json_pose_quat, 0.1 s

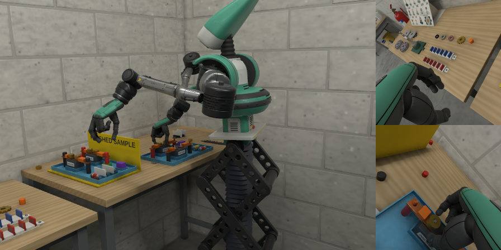R 373 -18 71, 6 0 -100, 100 3 6, 22, tips 15 21 125, 15 73 125, 6 43 74, -10 41 66, -21 39 60. L 312 499 223, 0 0 -100, -71 -71 0, 36, tips 15 -21 125, 23 -72 126, 7 -72 126, -10 -40 66, -22 -39 59. Base. Camera -405 1478 502, 38 -90 -20, -92 -38 -3
{"right": {"position": [0.373, -0.018, 0.071], "rotation": [0.019, 0.696, 0.718, 0.020], "gripper": 0.022, "thumb": [0.015, 0.021, 0.125], "index": [0.015, 0.073, 0.125], "middle": [0.006, 0.043, 0.074], "ring": [-0.010, 0.041, 0.066], "little": [-0.021, 0.039, 0.060]}, "left": {"position": [0.312, 0.499, 0.223], "rotation": [0.002, 0.924, -0.383, -0.001], "gripper": 0.036, "thumb": [0.015, -0.021, 0.125], "index": [0.023, -0.072, 0.126], "middle": [0.007, -0.072, 0.126], "ring": [-0.010, -0.040, 0.066], "little": [-0.022, -0.039, 0.059]}, "base": [0.000, 0.000, 0.000]}

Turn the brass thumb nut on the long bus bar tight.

{"right": {"position": [0.373, -0.015, 0.071], "rotation": [0.019, 0.662, 0.749, 0.021], "gripper": 0.021, "thumb": [0.015, 0.022, 0.125], "middle": [0.006, 0.044, 0.074], "ring": [-0.010, 0.041, 0.065]}, "left": {"middle": [0.007, -0.073, 0.126], "ring": [-0.010, -0.040, 0.065], "little": [-0.022, -0.039, 0.060]}}
